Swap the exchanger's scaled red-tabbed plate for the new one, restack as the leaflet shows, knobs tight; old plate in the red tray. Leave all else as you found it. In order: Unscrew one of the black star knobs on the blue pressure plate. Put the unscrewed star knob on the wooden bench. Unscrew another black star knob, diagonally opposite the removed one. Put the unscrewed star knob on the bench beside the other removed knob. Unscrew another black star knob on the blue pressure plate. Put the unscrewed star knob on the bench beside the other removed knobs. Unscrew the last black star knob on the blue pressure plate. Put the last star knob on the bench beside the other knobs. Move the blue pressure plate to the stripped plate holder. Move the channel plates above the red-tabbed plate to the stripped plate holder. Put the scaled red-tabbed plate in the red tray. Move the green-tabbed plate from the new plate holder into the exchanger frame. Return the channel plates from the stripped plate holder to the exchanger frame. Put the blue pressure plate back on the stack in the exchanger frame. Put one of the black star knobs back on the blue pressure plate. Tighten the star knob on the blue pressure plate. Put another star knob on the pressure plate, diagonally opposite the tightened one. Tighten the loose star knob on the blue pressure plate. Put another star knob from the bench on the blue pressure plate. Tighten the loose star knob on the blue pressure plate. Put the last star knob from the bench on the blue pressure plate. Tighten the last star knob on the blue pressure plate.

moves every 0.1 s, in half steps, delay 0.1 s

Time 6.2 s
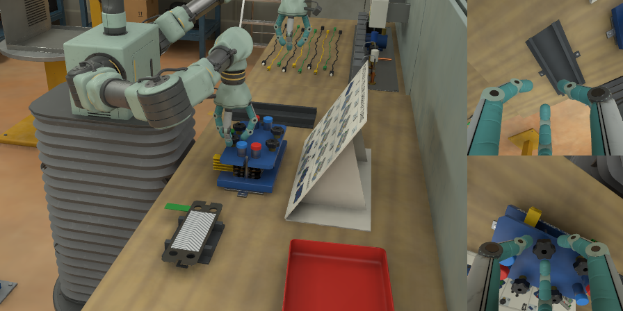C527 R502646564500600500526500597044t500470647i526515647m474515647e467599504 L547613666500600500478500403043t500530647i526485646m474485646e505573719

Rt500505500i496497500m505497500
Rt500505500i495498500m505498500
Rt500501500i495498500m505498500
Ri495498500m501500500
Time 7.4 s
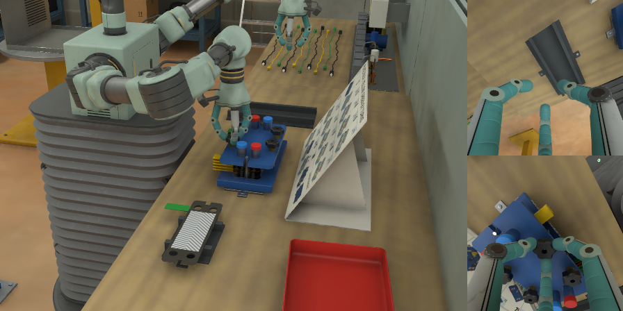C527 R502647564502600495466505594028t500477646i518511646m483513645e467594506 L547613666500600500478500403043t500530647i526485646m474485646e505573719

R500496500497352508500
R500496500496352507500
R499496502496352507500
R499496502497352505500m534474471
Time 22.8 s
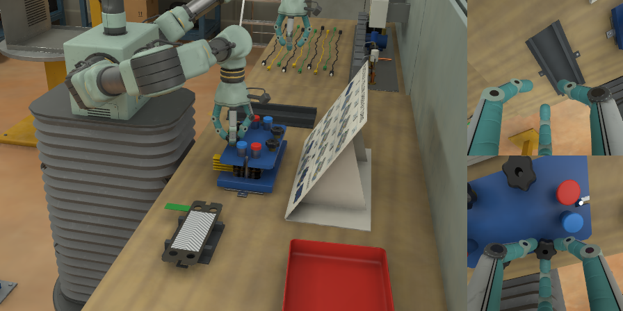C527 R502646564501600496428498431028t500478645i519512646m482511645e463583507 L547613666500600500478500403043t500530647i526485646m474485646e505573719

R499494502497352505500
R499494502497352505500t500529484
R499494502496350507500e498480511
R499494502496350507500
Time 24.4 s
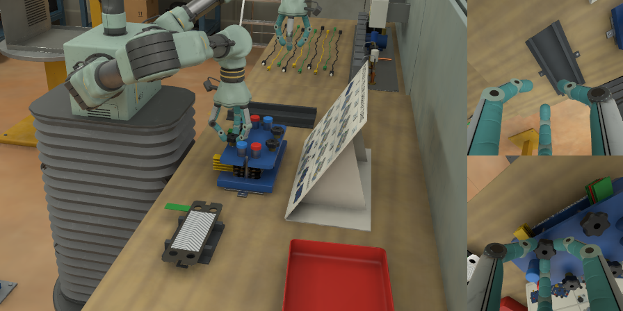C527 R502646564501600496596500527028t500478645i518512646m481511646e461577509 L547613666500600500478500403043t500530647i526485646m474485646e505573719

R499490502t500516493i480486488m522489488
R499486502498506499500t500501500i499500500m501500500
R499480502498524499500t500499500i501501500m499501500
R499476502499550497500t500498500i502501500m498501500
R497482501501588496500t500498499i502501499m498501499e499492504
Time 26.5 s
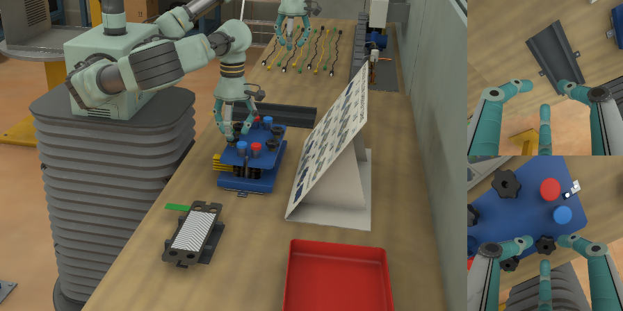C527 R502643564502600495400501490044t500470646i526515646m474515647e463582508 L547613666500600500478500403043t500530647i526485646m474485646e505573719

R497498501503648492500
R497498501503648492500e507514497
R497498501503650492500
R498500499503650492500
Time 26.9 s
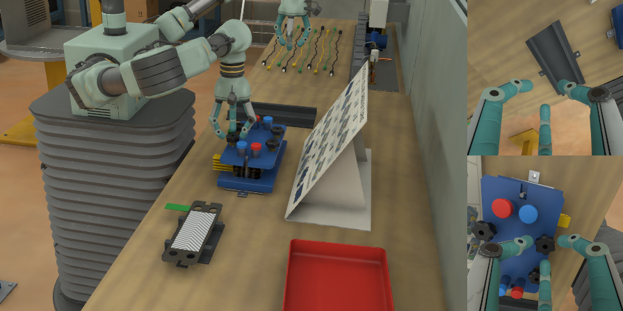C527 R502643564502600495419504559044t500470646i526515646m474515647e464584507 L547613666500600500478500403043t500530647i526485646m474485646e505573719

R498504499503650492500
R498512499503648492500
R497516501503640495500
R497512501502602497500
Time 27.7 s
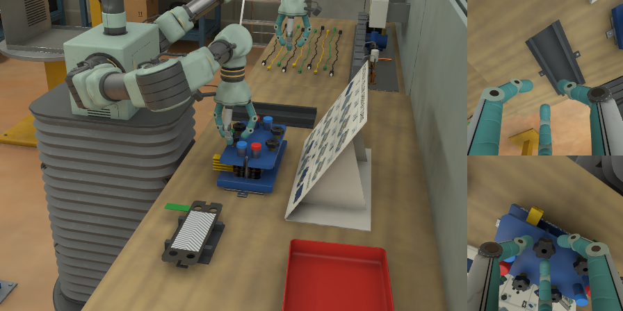C527 R502646564501600495525504597044t500470646i526515646m474515647e466591506 L547613666500600500478500403043t500530647i526485646m474485646e505573719

R497498501499502497500t500504500i497498500m504498500
Ri496498500
Rt500504500i496498500m504498500
Rt500504500i496498500m504497500
Rt500505500i496498500m504497500
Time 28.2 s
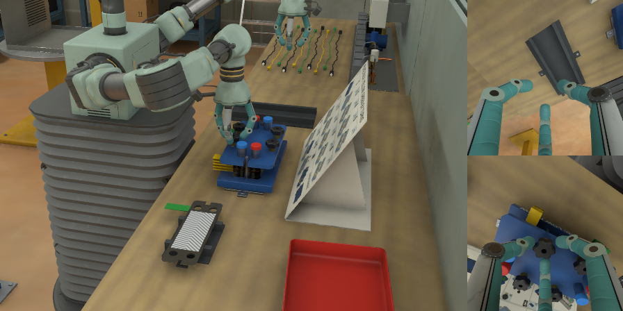C527 R502646564502600495526504597036t500474646i523513646m478513647e466591506 L547613666500600500478500403043t500530647i526485646m474485646e505573719

R497498501500496500500t500499500i496498500m504497500
R497498501500476500500i496498500m501500500
R497498501499450502500t500508497i492495496m509495496
R498498499498412503500t500522491i477487486m524487486
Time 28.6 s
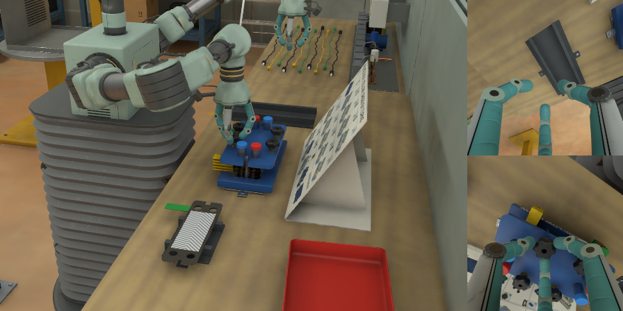C527 R502646564502600495523504597033t500474647i520512647m479511647e466591506 L547613666500600500478500403043t500530647i526485646m474485646e505573719

R498498499497382505500t500526488i472483481m530483480
R500496500496362507500
R499496502496354507500m529484481
R499496502496352507500t500525487i472481480m531483479
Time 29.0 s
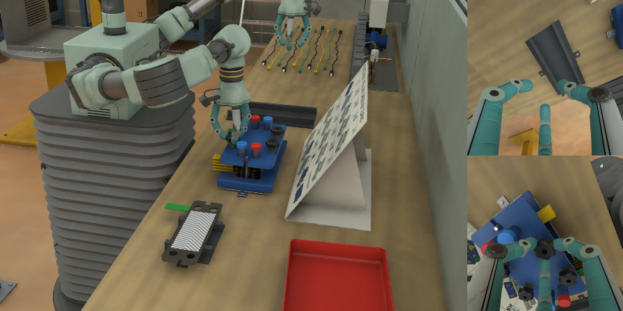C527 R502646564502600495457506590028t500477646i518512646m481511646e465587507 L547613666500600500478500403043t500530647i526485646m474485646e505573719

R499496502497352508500t500528485i468480476m533481476e494476506
R499496502497352508500t500531482i465478472m536479472
R499496502496352507500t500532480i463478469m537479470
R499496502496352507500t500532481
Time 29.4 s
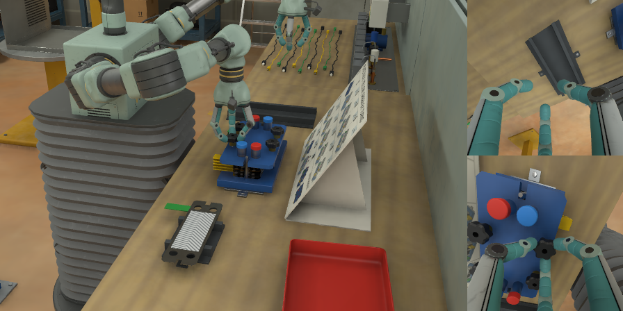C527 R502646564502600495404503529028t500478646i518511646m482511646e464584507 L547613666500600500478500403043t500530647i526485646m474485646e505573719

R499496502496350507500t500531481
R499496502496350507500
R498496503496350507500t500528484i466479473m534479474
R498496503496352507500t500530482i463477468m536477470
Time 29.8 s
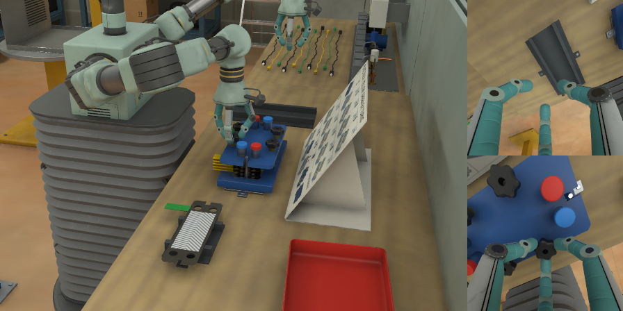C527 R502646564502600496414500448027t500479645i518512646m482512646e463582508 L547613666500600500478500403043t500530647i526485646m474485646e505573719

R498496503496352507500
R499496502496352507500m537477470
R499494502496350507500
R499494502496350507500
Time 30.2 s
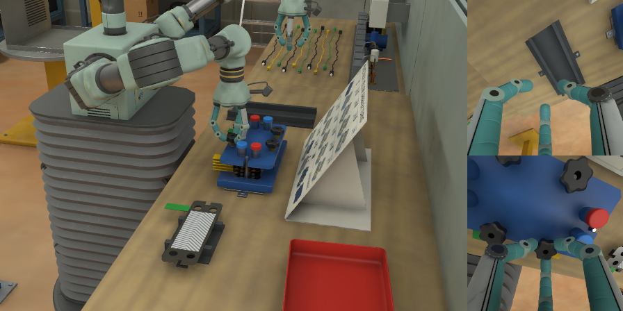C527 R502646564502600496481496402027t500479645i518513646m482512646e462580508 L547613666500600500478500403043t500530647i526485646m474485646e505573719

R499496502496350507500e497482508
R499496502494352506500
R499496502494352506500
R499496502496352507500t500529483m539478468
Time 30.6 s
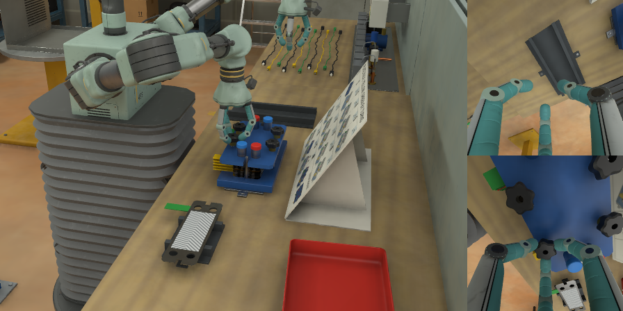C527 R502646564502600495560495420027t500479645i517513646m481512646e461577509 L547613666500600500478500403043t500530647i526485646m474485646e505573719

R499496502496352507500
R499496502496352507500
R499494502497358505500
R499494502498398503500
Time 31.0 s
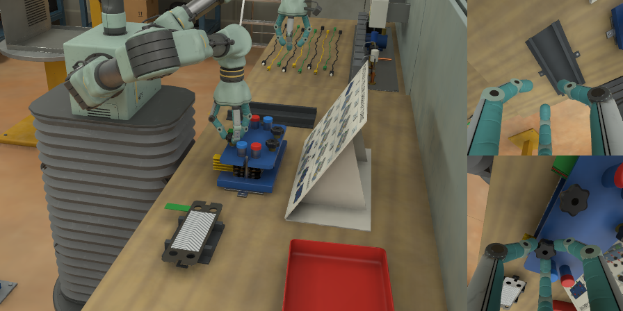C527 R502646564502600495600498491027t500479645i517513646m481512646e461575510 L547613666500600500478500403043t500530647i526485646m474485646e505573719

R499496502499442502500
hold
hold
hold
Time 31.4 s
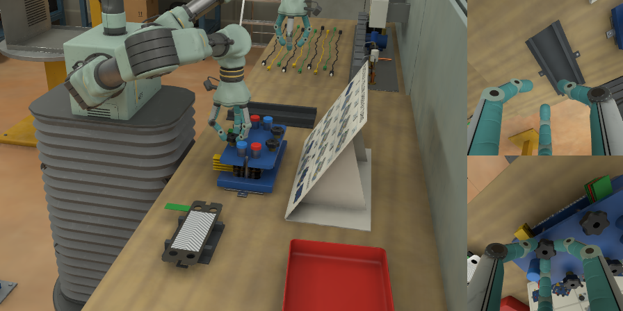C527 R502646564502600495597499526027t500479645i517513645m481512646e461575510 L547613666500600500478500403043t500530647i526485646m474485646e505573719

hold
R499490502t500516493i480486488m523488487
R499486502500506500500t500501500i499500500m501500500
R499480502501524498500t500499500i501501500m499501500
R499476502502550497500t500498500i502501500m498501500
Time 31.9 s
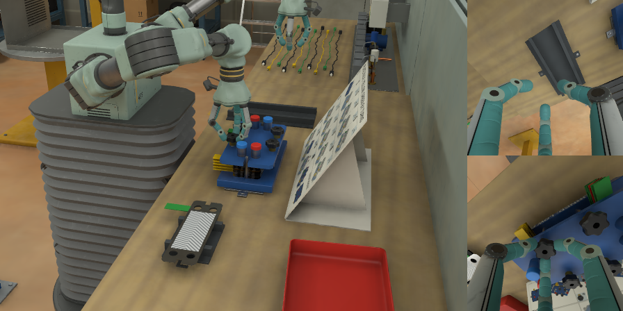C527 R502645564502600495597499526029t500477646i518513646m480512647e461575510 L547613666500600500478500403043t500530647i526485646m474485646e505573719

R497480501502588494500t500498499i502502499m498501499
R497490501503618495500t500496500i505502500m495502500e502500501
R497498501503638495500i505501500
R498500499505646496500t500497501i505500501m497502500
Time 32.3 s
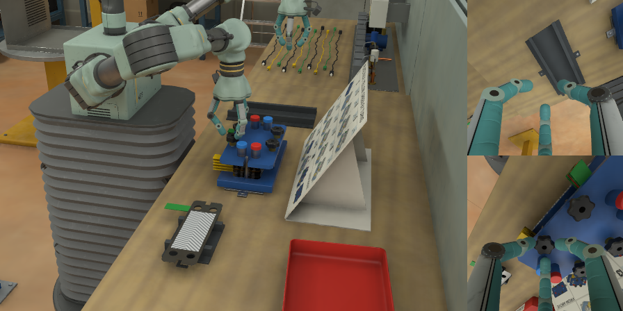C527 R502642564502600496597497477038t500473646i522515646m476514647e460574510 L547613667500600500478500403043t500530647i526485646m474485646e505573719

R498498499503648495500
R497498498504650493500t500499500
R496496499504648493500t500499500i501500500
R497498501504648493500
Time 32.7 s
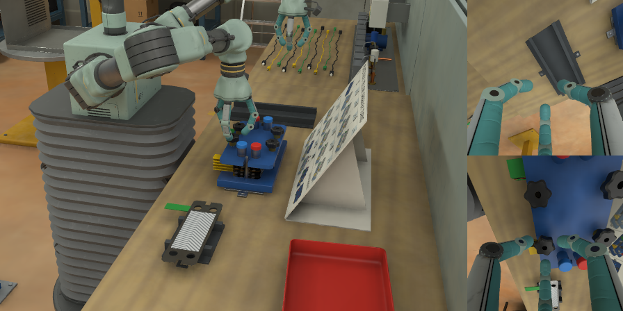C527 R502642564502600496548496412043t500471646i525515647m475515647e461576509 L547613666500600500478500403043t500530647i526485646m474485646e505573719

R497498501505648496500
R497498501505650496500e506510499
R497498501504650498500
R497498501502648497500
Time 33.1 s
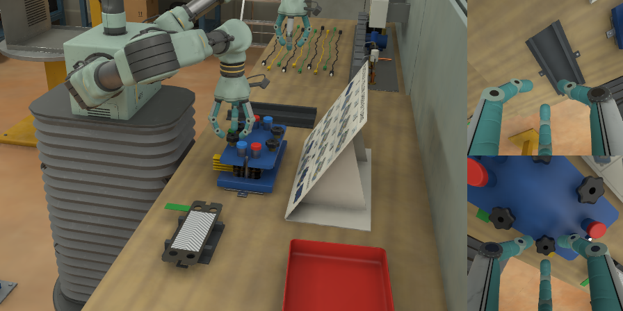C527 R502642564502600497467498406043t500470646i526515647m474515647e461578508 L547613666500600500478500403043t500530647i526485646m474485646e505573719

R497498501502648497500
R497496501502648497500
R498496499504648498500
R498498499504648498500
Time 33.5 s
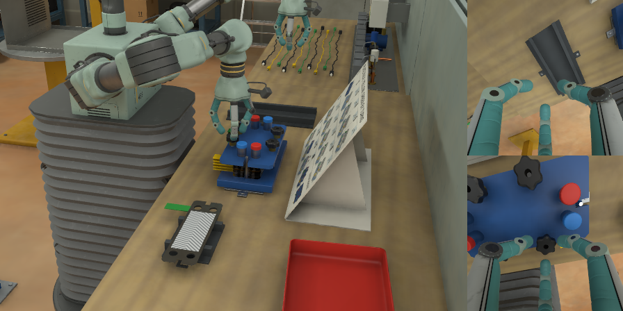C527 R502642564501600498408500461043t500470646i526515647m474515647e462580508 L547613666500600500478500403043t500530647i526485646m474485646e505573719

R498498499504650498500
R497498501502650497500e506512499
R497496501501650498500
R497498501501648498500
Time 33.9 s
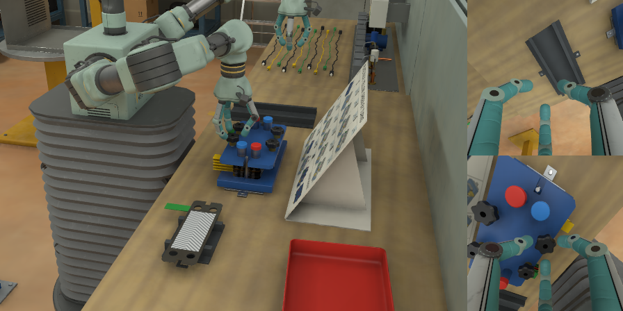C527 R502642564501600499410501543043t500470646i526515647m474515647e462582507 L547613666500600500478500403043t500530647i526485646m474485646e505573719

R497502501503648499500
R500506500503648499500
R498512499503648499500
R498514499503642499500
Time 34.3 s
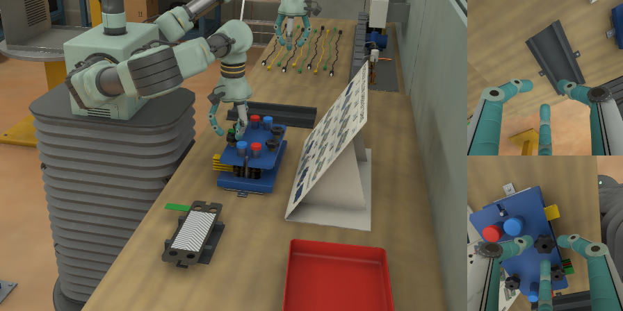C527 R502643564500600499471501596043t500470646i526515647m474515647e463586506 L547613666500600500478500403043t500530647i526485646m474485646e505573719

R497512501501602498500e507518497
R497506501500558500500e504506501
R497500501500520500500
hold
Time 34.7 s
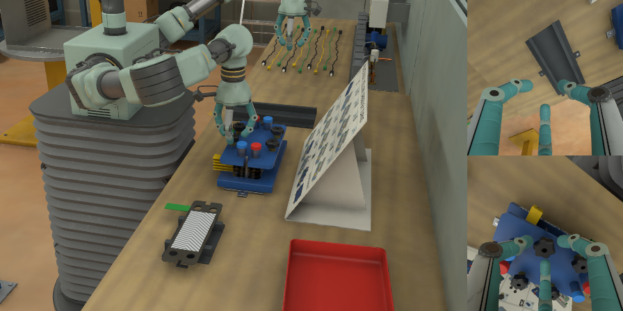C527 R502645564501600500525500597043t500470646i526515647m474515647e463588505 L547613666500600500478500403043t500530647i526485646m474485646e505573719

hold
hold
Rt500505500i496498500m504497500
R500498500502498501500
Ri496498500m504497500
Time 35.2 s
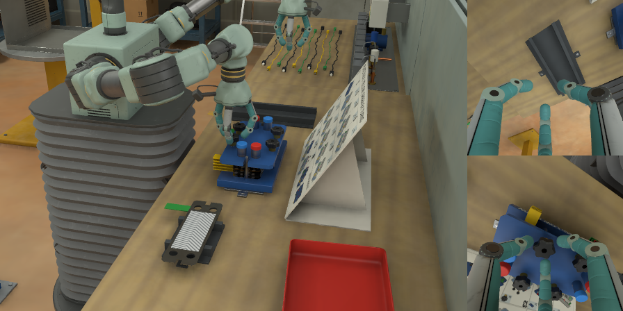C527 R502645564500600500526500597040t500473646i524514647m476514647e463588505 L547613666500600500478500403043t500530647i526485646m474485646e505573719

Rt500505500i496497500m505497500
R497498501t500499500i496497500m505497500
R497498501500496500500t500499500i496497500m505497500
R497498501500476500500t500507497i493496496m508495496
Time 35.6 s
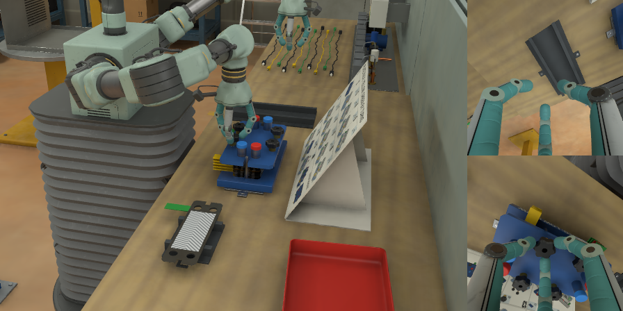C527 R502645564500600501525499597032t500474647i520512647m480511647e463588505 L547613666500600500478500403043t500530647i526485646m474485646e505573719

R497498501500450500500t500521491i477487486m523487485
R497498501500412500500t500532483i465480473m536480472
R497496501498382499500t500533480i463478469m538479468
R497496501498362499500t500532481i463478470
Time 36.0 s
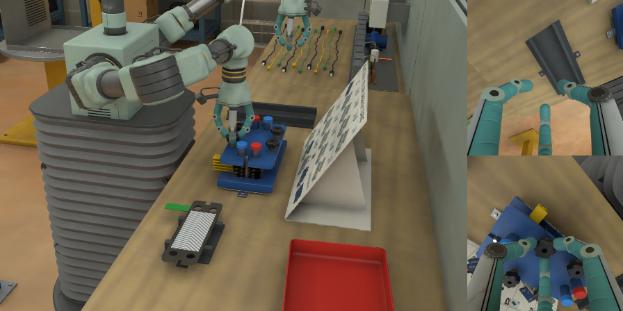C527 R502645564500600500486500599028t500477646i518512646m482510646e463587506 L547613666500600500478500403043t500530647i526485646m474485646e505573719

R497496501501354498500i464478470
R499496502500352500500
R499496502500350500500
R499494502500350500500
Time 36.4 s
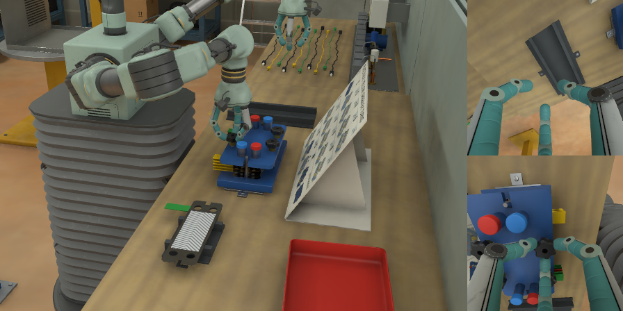C527 R502645564500600500418500557027t500478646i518512646m482510646e463585506 L547613666500600500478500403043t500530647i526485646m474485646e505573719

R499496502501350498500
R499496502501352498500e497484505
R499494502501352498500
R499494502500352500500
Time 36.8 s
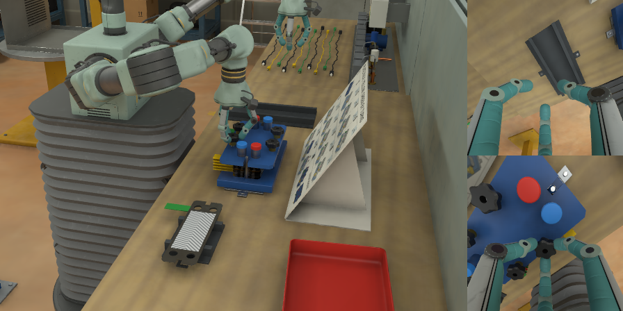C527 R502645564500600500403500477027t500478645i518512646m482511646e462582507 L547613666500600500478500403043t500530647i526485646m474485646e505573719

R499496502500350500500
R499496502501350498500
R499494502501350498500
R499494502501352498500
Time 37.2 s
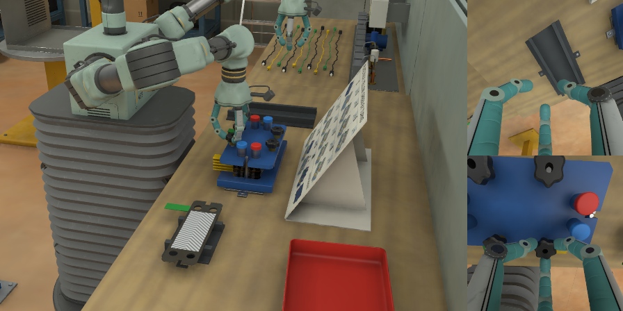C527 R502645564500600500452500412027t500478645i518512646m482511646e461581507 L547613666500600500478500403043t500530647i526485646m474485646e505573719

R499494502501352498500i464477470m538479469
R499496504501352498500
R499494504500350500500e500488507
R499494504500350500500
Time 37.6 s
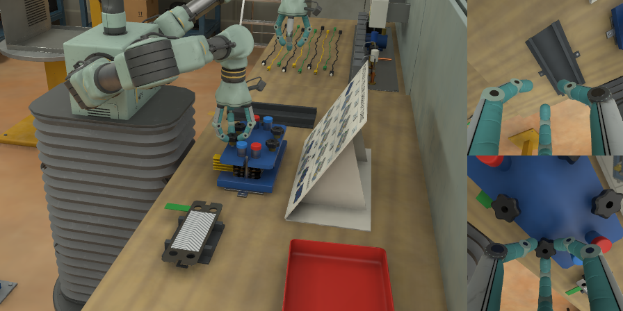C527 R502645564500600500533500406027t500478645i518512646m482511646e461579507 L547613666500600500478500403043t500530647i526485646m474485646e505573719

R499494504500350500500
R498494503501350498500
R498494503501350498500
R498494503501352498500m538480470
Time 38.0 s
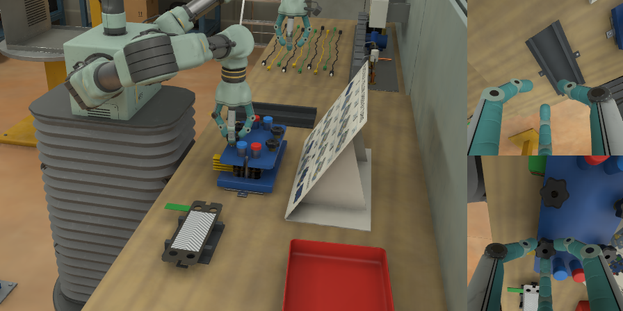C527 R502645564500600500592500462027t500478645i518512646m482511646e460578508 L547613666500600500478500403043t500530647i526485646m474485646e505573719

R498496503500360500500
R498498503500398500500
R498498503500442500500
hold
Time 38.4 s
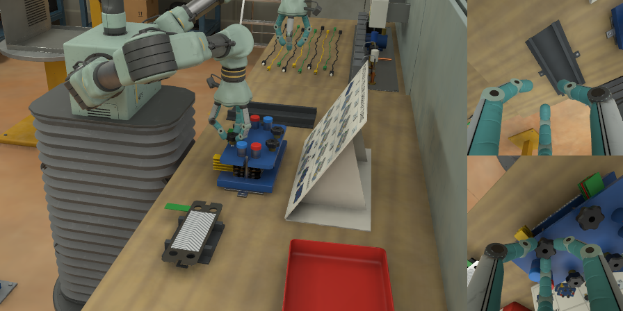C527 R502645564500600500597500525027t500478645i519511646m482511646e460577508 L547613666500600500478500403043t500530647i526485646m474485646e505573719

hold
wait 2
R499496502t500526486i469481478m533483477
R499492502t500522489i473484482m528485482
R497480501500506500500t500519491i476486486m525487485e498488506
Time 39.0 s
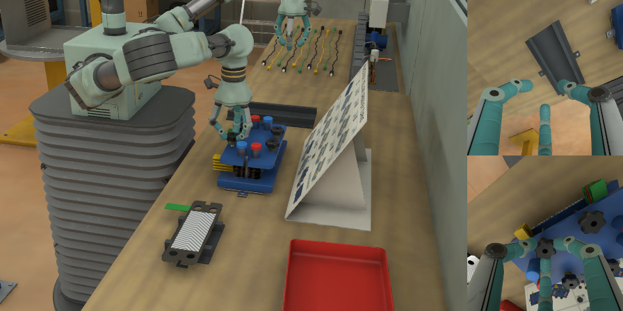C527 R502645564500600500596500527028t500478646i519512646m482512646e460577508 L547613666500600500478500403043t500530647i526485646m474485646e505573719

R497466501500512500500t500517492i478487487m523489487e493478507
R498452499500518500500t500516493i480488489m521490489
R501444496500524500500t500515494i481489490m519490490
R506444480500552500500t500514494i481490490m518490490
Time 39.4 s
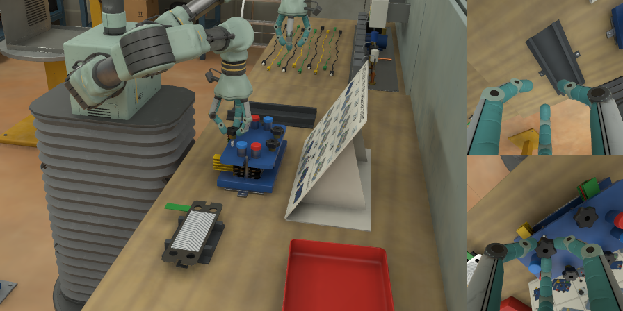C527 R503638564500600500598500519029t500478646i520512646m483512646e458573509 L547613666500600500478500403043t500530647i526485646m474485646e505573719

R510448463500586500500t500513495i481491491m517490491
R515464450500614500500i482491491m516491491
R517480442500628500500m516491492
R518492440500630500500
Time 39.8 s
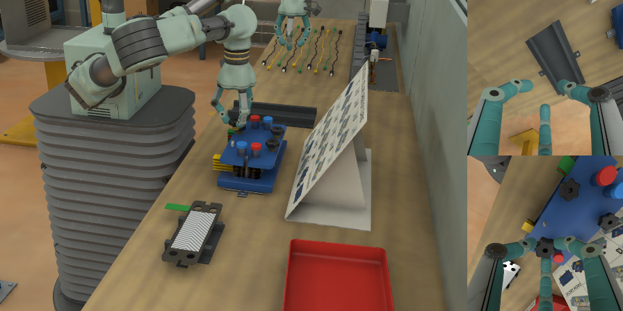C527 R505632557500600500594500466029t500477646i520512646m482512646e454572508 L547613666500600500478500403043t500530647i526485646m474485646e505573719

R518496440500632500500
R517498442500632500500t500513495i483492492m516491492
R517498442500632500500
R517500442500632500500e492510490
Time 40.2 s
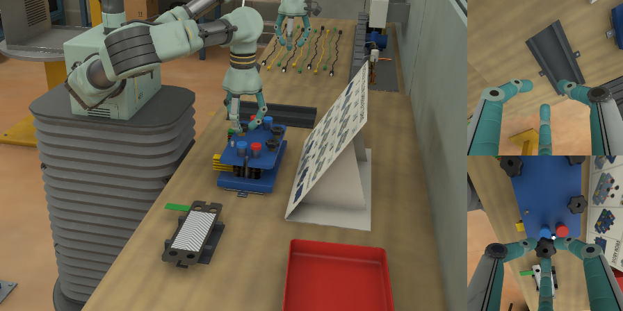C527 R508632547500600500546500411029t500477646i520512646m482512646e452574504 L547613666500600500478500403043t500530647i526485646m474485646e505573719

R517502442500632500500t500512495e492510490
R517506442500634500500
R517510442500634500500
R517516442500632500500
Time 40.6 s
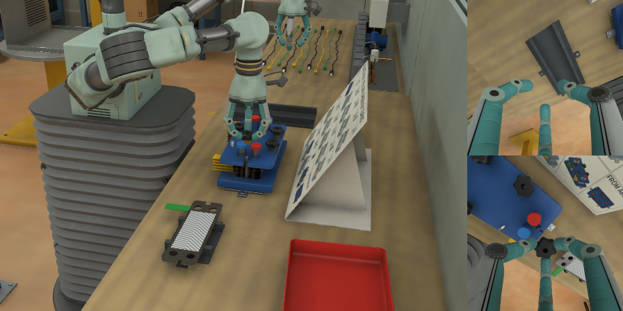C527 R511633538500600501473501404029t500477646i520512646m482512646e450576502 L547613666500600500478500403043t500530647i526485646m474485646e505573719

R519520443497632501500
R519528443497632501500
R519540443497632501500
R517558442500630500500
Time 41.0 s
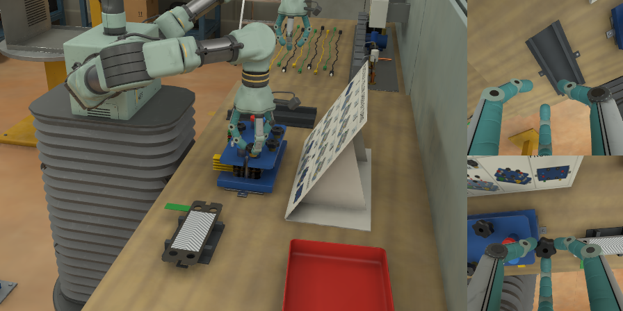C527 R514637529500600500420500440029t500477646i520512646m482512646e450579501 L547613666500600500478500403043t500530647i526485646m474485646e505573719

R517576446500626500500
R514596454501606498500
R509606465498584499500
R504600479498552499500
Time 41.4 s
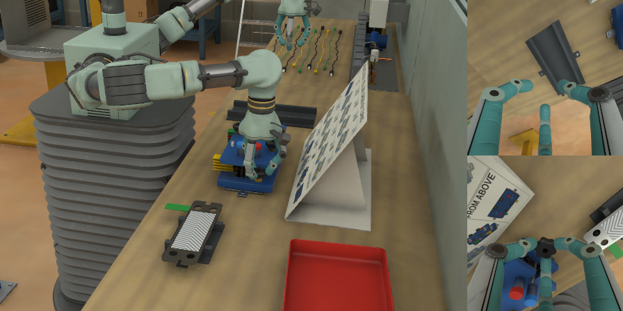C527 R518652520500600501400500509029t500477646i520512646m482512646e451590496 L547613666500600500478500403043t500530647i526485646m474485646e505573719

R502584489498530499500
R499560497
R500542500
R499522502
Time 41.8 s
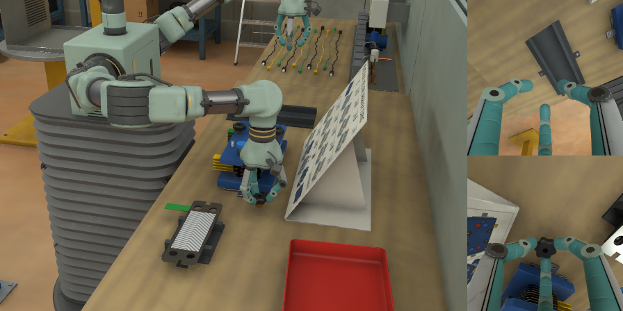C527 R518664518500600500402500522029t500477646i520512646m482512646e452597495 L547613666500600500478500403043t500530647i526485646m474485646e505573719

hold
Ri482493492m515492493
hold
hold
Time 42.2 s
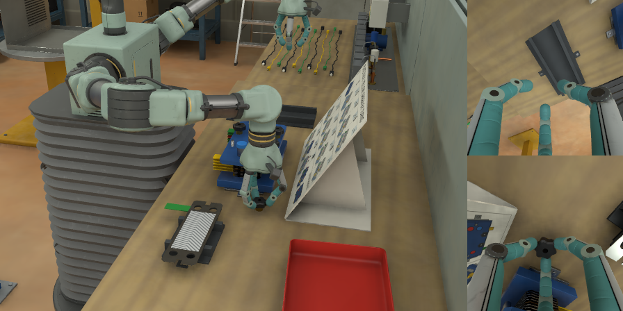C527 R518666518500600500402500522029t500477646i519513646m482512646e452598495 L547613666500600500478500403043t500530647i526485646m474485646e505573719

Rt500506498i491496497m508496497
Rt500499500i500499500m501500500
Rt500498500i502500500m499501500
Rt500497500i502501500m498501500
Rt500497500i503502500m497502500
R497496501t500495500i504502500m494503500
